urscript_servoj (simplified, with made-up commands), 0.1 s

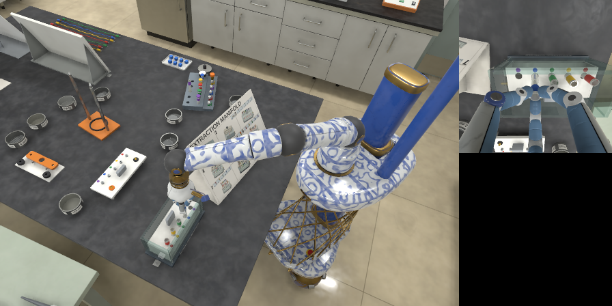R joints -3 61 -40 54 36 74 -31, 661 -145 964, 1 0 -100, 100 2 1, 10, tips 0 -13 146, 11 6 146, -12 7 146. Torso joints 576. Base. Camera 850 369 1924, -37 -51 -78, -83 55 4
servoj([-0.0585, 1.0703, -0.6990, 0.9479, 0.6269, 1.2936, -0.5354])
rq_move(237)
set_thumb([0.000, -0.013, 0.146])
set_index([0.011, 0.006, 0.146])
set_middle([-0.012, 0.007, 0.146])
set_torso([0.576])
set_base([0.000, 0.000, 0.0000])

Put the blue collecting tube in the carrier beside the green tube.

servoj([-0.0495, 1.1008, -0.6828, 0.9478, 0.6340, 1.2692, -0.5389])
rq_move(255)
set_thumb([0.001, 0.000, 0.139])
set_index([-0.001, -0.003, 0.139])
set_middle([-0.001, -0.001, 0.140])
set_base([0.000, 0.000, -0.0002])
